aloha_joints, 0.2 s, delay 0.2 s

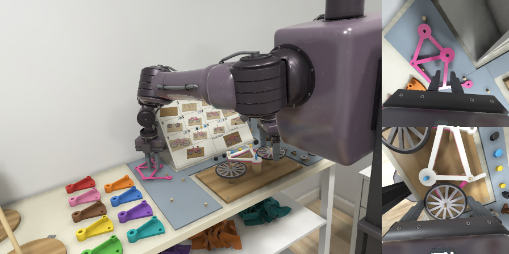R joints 97 30 -115 118 -68 -4 109, 366 -95 873, 0 0 -100, 92 -39 0, 108. L joints 88 19 -118 42 -69 16 72, 638 263 841, 2 5 -100, -71 -70 -5, 24. Torso joints 737. Base. Camera -305 587 1376, 81 -44 -37, -52 -84 -13
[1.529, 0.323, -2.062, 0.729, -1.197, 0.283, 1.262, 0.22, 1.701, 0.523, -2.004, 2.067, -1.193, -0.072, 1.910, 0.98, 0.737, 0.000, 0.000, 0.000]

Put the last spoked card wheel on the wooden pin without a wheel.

[1.509, 0.287, -2.080, 0.704, -1.192, 0.245, 1.282, 0.22, 1.700, 0.523, -2.005, 2.066, -1.192, -0.072, 1.909, 0.89, 0.737, 0.000, 0.000, 0.000]
